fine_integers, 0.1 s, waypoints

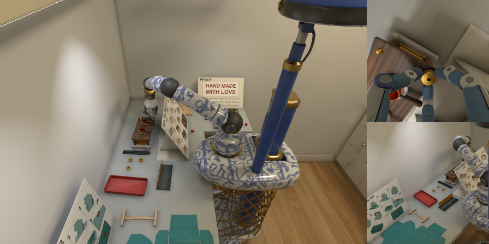R 496 -354 102, 0 1 -100, -100 5 0, 22, tips 0 -18 147, 17 10 147, -17 10 147. Base. Camera 308 827 993, -1 -78 -62, -100 1 1
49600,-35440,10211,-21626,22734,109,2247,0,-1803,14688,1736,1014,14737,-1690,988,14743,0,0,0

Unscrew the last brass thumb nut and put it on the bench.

49576,-35478,10208,-21744,22625,109,591,0,-1230,14396,964,550,14299,-803,440,14286,5,-16,-5
